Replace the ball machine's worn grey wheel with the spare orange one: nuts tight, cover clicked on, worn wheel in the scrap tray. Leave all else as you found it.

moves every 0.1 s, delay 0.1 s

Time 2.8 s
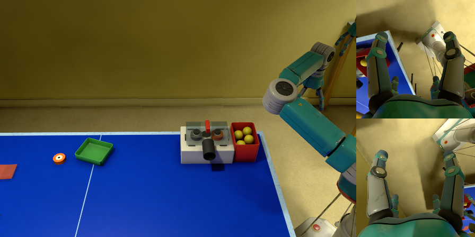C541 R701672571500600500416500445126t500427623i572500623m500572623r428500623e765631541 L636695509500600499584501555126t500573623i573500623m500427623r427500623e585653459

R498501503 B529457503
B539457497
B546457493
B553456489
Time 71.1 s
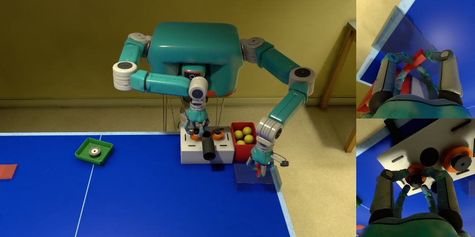C541 R521721488500600501552500415039t500474623i525500623m500526623r474500623e451666506 L578733445499600500500500400049t500529622i514500617m500467622r491500614e622670503

R500498501500455500500t500506500i495500500m500494500r506500500 Li480488486m493551461
R500498501500477500500t500506500i495500500m500494500r506500500 Li480488487m493551461
Rt500505500i495500500m500494500 Li480488487m493551461
Rt500508496i488500494m500488494r513500494 Li480488486m493551461
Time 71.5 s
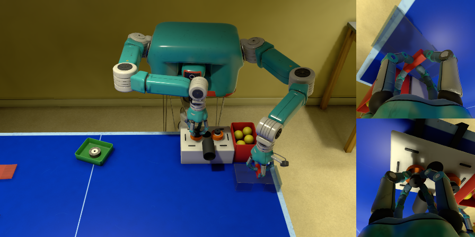C541 R521721488500600501588501452025t500481623i519500623m500520624r481500624e451667506 L578733445499600500500500400049t500529622i514500617m500467622r491500614e622670503

Rt500514492i479500488m500478488r522500487 Li480488486m493551461
R500499501500510500500t500511494i484500492m500483491r518500491 Li480488486m493551461
R500498501500532500500t500511494i484500492m500483491r518500490 Li480488487m493551461
R500498501500549499500t500513493i481500489m500480488r521500488e498492501 Li480488487m493551461
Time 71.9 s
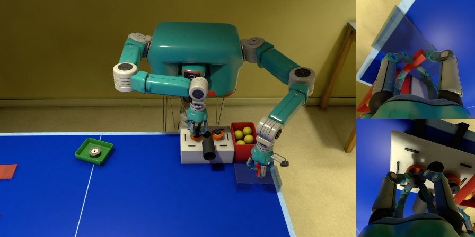C541 R521721488500600501581501442021t500483622i517500622m500518623r483500623e451666506 L578733445499600500500500400049t500529622i514500617m500467622r491500614e622670503

R500498501499554499500m500479488 Li480488486m493551461
R500498501500555500500i480500489r522500488 Li480488486m493551461
R500498501500555500500t500514492i480500488r522500487 Li480488486m493551461
R500498501500555500500i479500488m500478487 Li480488486m493551461
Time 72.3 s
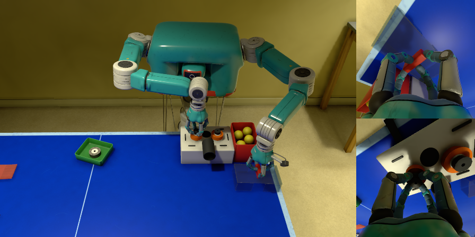C541 R521721488500600501514501401021t500483622i517500622m500518622r483500623e451664507 L578733445499600500500500400049t500529622i514500617m500467622r491500614e622670503

R500498501500555499500 Li480488487m493551461
R499498501500555499500 Li480488487m493551461
R499498501500555500500 Li480488486m493551461
R500498501500556500500t500516491i477500486m500476485r524500485 Li480488486m493551461
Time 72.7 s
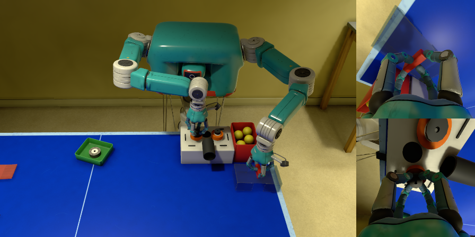C541 R521721488501600500438501422021t500483622i517500622m500517622r483500622e451662507 L578733445499600500500500400049t500529622i514500617m500467622r491500614e622670503

R499498501500556500500t500518489i474500483m500473482r527500482 Li480488486m493551461
R499498501500556500500i475500484m500474483r527500483 Li480488486m493551461
R499497501500555500500t500516491i476500486m500476486r524500485 Li480488486m493551461
R499497501499555500500t500519488i473500482m500472482r528500481 Li480488487m493551461
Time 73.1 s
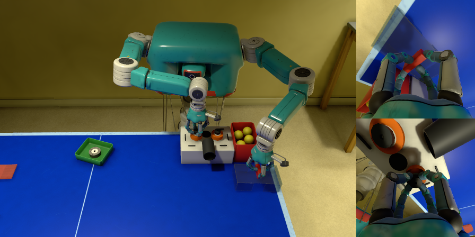C541 R521722488500600500401500484020t500484622i517500622m500517622r483500622e451661507 L578733445499600500500500400049t500529622i514500617m500467622r491500614e622670503

R499498501499555500500t500521486i470500478m500469478r531500477 Li480488487m493551461
R499498501500555500500t500523485i468500477m500468477r533500476e502490502 Li480488486m493551461
R499497501500555499500m500468476 Li480488486m493551461
R499497502500555499500t500523485i467500476m500467475r534500475 Li480488486m493551461
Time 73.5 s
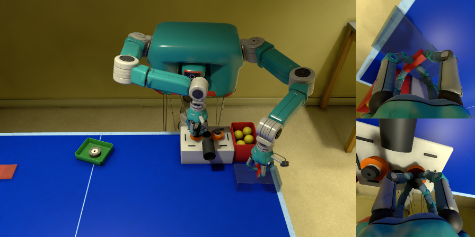C541 R521722488500600500427500569020t500484622i517500622m500517622r483500622e452657508 L578733445499600500500500400049t500529622i514500617m500467622r491500614e622670503

R500497502500555500500t500523484 Li480488487m493551461
R500497502500555500500 Li480488487m493551461
R500497502500555500500 Li480488486m493551461
R500497502500555500500 Li480488486m493551461
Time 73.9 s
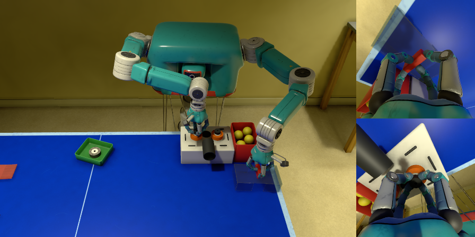C541 R521722488500600500491500600020t500484622i516500622m500517622r483500622e452655508 L578733445499600500500500400049t500529622i514500617m500467622r491500614e622670503

R500497502500556500500t500524484i467500475m500466474r535500473 Li480488486m493551461
R500497502500555499500 Li480488487m493551461
R500497502500555499500 Li480488487m493551461
R500497502500555500500t500514492i479500488m500479488r522500488 Li480488486m493551461
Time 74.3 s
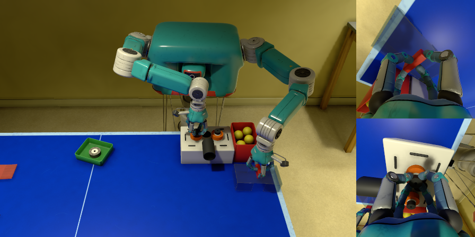C541 R521722488500600500574500567020t500484622i516500622m500517622r483500622e454650509 L578733445499600500500500400049t500529622i514500617m500467622r491500614e622670503

R500497502500555500500t500501499i498500499m500498499r503500499 Li480488486m493551461
R500497501500534500500t500499500i501500500m500501500r499500500 Li480488486m493551461
R500498501500492500500t500498500i502500500m500502500r498500500 Li480488486m493551461
R500498501500459500500t500497500i503500500m500503500r497500500 Li480488486m493551461
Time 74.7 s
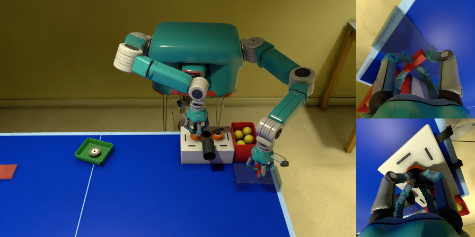C541 R521721488500600500599500514024t500482622i518500622m500519623r481500623e455648510 L578733445499600500500500400049t500529622i514500617m500467622r491500614e622670503

R500498501500446500500t500494500i506500500m500505500r494500500 Li480488486m493551461
R500499501500445501500t500494500m500505500 Li480488486m493551461
R500499501499445501500t500496501i505500501 Li480488487m493551461
R500499501499445500500t500498501m500503501 Li480488487m493551461
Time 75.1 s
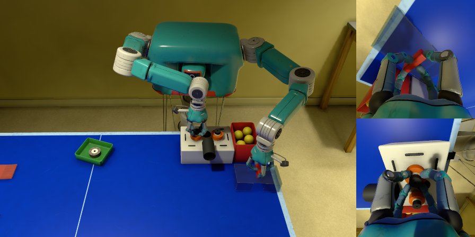C541 R521721488499600500559500581035t500476622i524500622m500524623r476500623e453652509 L578733445499600500500500400049t500529622i514500617m500467622r491500614e622670503

R500499501500444500500r499500500 Li480488486m493551461
R500499501500445501500r499500500 Li480488486m493551461
R500499501500445500500 Li480488486m493551461
R500498501500445500500 Li480488487m493551461
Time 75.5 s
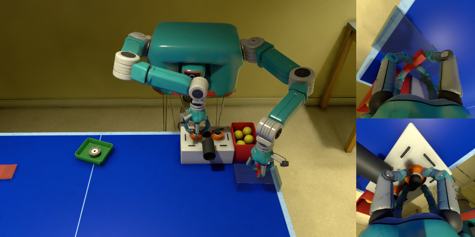C541 R521721488500600500480500598038t500474623i525500623m500526623r474500623e452656508 L578733445499600500500500400049t500529622i514500617m500467622r491500614e622670503

R499499501500445500500 Li480488487m493551461
R500499501500445500500 Li480488486m493551461
R500498501499445501500 Li480488486m493551461
R500498501499445500500 Li480488486m493551461
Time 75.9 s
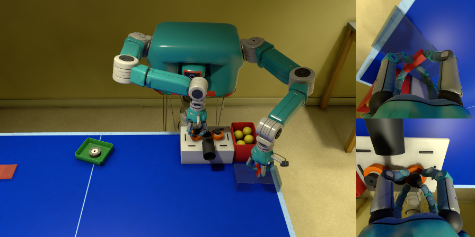C541 R521722488500600500415500552038t500474623i525500623m500526623r474500623e451659507 L578733445499600500500500400049t500529622i514500617m500467622r491500614e622670503

R500498501500445500500 Li480488487m493551461
R500499500500445501500 Li480488487m493551461
R501499501500445501500 Li480488486m493551461
R500499501500445500500 Li480488486m493551461
